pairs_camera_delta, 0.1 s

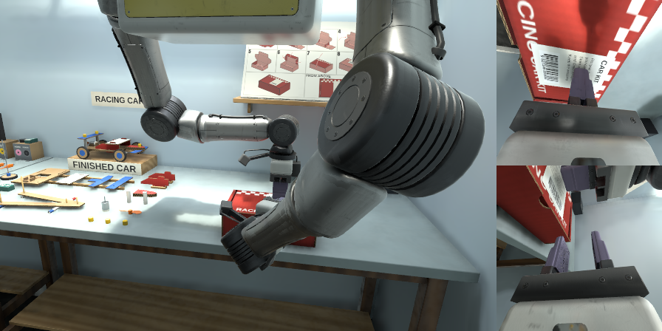R 83 104 667, 47 -18 86, 5 -97 -23, 39. L 85 77 814, -4 96 28, 15 -28 95, 0. Base. Camera 395, 4 -96 -28

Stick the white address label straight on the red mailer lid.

R: position x=+21 y=-2 z=-32 rotation rx=+0.1 ry=+0.0 rz=-0.1 grip=+1 | L: position x=-2 y=+19 z=-6 rotation rx=-0.1 ry=+0.0 rz=-0.1 | base forward=+0 left=+0 turn_left=+0.0
